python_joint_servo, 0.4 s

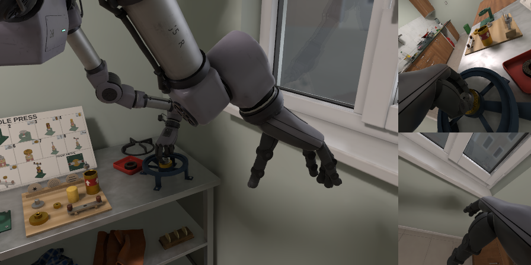R joints -46 118 119 14 -26 106, 486 -385 411, 0 0 -100, 100 0 0, 96, tips 15 -12 123, 26 105 124, 5 106 125, -16 106 122, -40 102 103. L joints 14 20 58 45 -102 -138, 337 386 85, 0 0 -100, 59 81 0, 21, tips 17 -30 124, 22 -62 124, 5 -70 126, -12 -43 55, -28 -40 50. Torso joints 722. Base. Camera 253 -793 674, 19 91 -37, 98 -21 -1
right.servo_j([-0.805, 2.065, 2.074, 0.242, -0.458, 1.850])
right.gripper.move(0.096)
right.move_thumb(0.015, -0.012, 0.123)
right.move_index(0.026, 0.105, 0.124)
right.move_middle(0.005, 0.106, 0.125)
right.move_ring(-0.016, 0.106, 0.122)
right.move_little(-0.040, 0.102, 0.103)
left.servo_j([0.249, 0.352, 1.004, 0.790, -1.774, -2.411])
left.gripper.move(0.021)
left.move_thumb(0.017, -0.030, 0.124)
left.move_index(0.022, -0.062, 0.124)
left.move_middle(0.005, -0.070, 0.126)
left.move_ring(-0.012, -0.043, 0.055)
left.move_little(-0.028, -0.040, 0.050)
torso.move(0.722)
base.move(0.000, 0.000, 0.000)

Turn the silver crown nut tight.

right.servo_j([-0.802, 2.064, 2.072, 0.248, -0.456, 1.843])
left.servo_j([0.288, 0.308, 0.959, 0.669, -1.816, -2.557])
left.gripper.move(0.004)
left.move_thumb(0.016, -0.065, 0.107)
left.move_index(0.021, -0.050, 0.119)
left.move_middle(0.005, -0.046, 0.115)
left.move_little(-0.027, -0.040, 0.051)
